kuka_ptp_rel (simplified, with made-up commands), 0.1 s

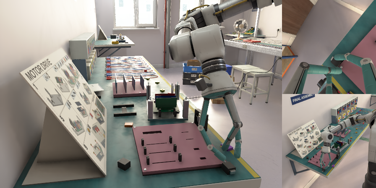R joints 61 41 -83 103 -98 57 -33, 432 41 51, 0 50 -86, 0 -86 -50, 36, tips 0 29 179, 19 11 200, -20 12 199. Torso joints 421. Base. Camera 762 423 361, -25 -91 -32, -96 27 -1

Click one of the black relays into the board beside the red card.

GRIP(39.6)
